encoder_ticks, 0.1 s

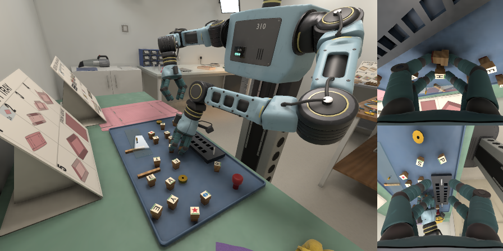R joints 64 78 -76 137 -90 69 56, 334 -180 152, 0 34 -94, -100 0 0, 30, tips 19 -23 131, 19 23 131, -19 23 131, -19 -23 131. L joints 49 29 -81 109 -143 76 139, 422 13 28, 30 -18 -94, 50 86 0, 22, tips 18 19 130, 19 -19 130, -19 -15 129, -19 15 129. Torso joints 727. Base. Camera 671 471 374, -49 -75 -44, -85 52 6
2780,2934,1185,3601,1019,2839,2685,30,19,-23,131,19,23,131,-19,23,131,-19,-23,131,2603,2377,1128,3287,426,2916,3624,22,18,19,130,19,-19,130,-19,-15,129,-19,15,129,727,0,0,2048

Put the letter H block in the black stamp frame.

2780,2934,1185,3602,1019,2839,2685,30,19,-23,131,19,24,131,-19,23,131,-19,-23,131,2603,2377,1128,3287,426,2916,3624,7,18,4,124,19,4,120,-19,3,121,-19,-3,121,727,0,0,2048
